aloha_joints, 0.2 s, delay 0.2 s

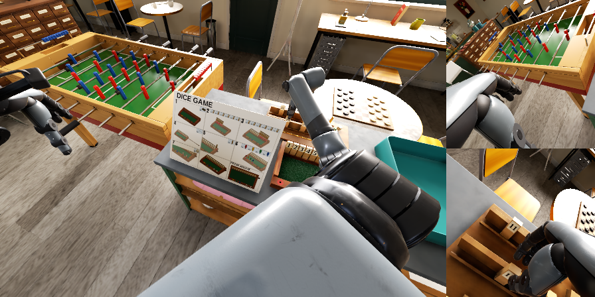R joints 2 46 23 82 29 -86 35, 428 -661 75, -16 24 -96, 51 -81 -29, 25, tips 17 26 124, 25 66 125, 6 68 124, -13 40 66. L joints 60 65 -39 134 61 -97 72, 516 123 354, 0 0 -100, -100 0 0, 96, tips 17 13 122, 29 -106 123, 6 -107 125, -18 -107 121. Torso joints 719. Base. Head -34 54. Camera 111 -41 624, 49 -33 -81, -56 -83 0
[1.051, 1.132, -0.681, 2.338, 1.071, -1.700, 1.262, 1.00, 0.017, 0.013, 0.122, 0.029, -0.106, 0.123, 0.006, -0.107, 0.125, -0.018, -0.107, 0.121, 0.039, 0.795, 0.394, 1.434, 0.511, -1.504, 0.618, 0.26, 0.017, 0.026, 0.124, 0.025, 0.066, 0.125, 0.006, 0.068, 0.124, -0.013, 0.040, 0.066, 0.719, 0.000, 0.000, 0.000, -0.594, 0.943]

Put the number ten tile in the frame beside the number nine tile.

[1.051, 1.132, -0.681, 2.337, 1.070, -1.700, 1.262, 1.00, 0.017, 0.013, 0.122, 0.029, -0.106, 0.123, 0.006, -0.107, 0.125, -0.018, -0.107, 0.121, 0.023, 0.770, 0.390, 1.439, 0.500, -1.483, 0.631, 0.12, 0.017, 0.032, 0.124, 0.024, 0.058, 0.125, 0.006, 0.060, 0.125, -0.013, 0.040, 0.066, 0.719, 0.000, 0.000, 0.000, -0.593, 0.942]
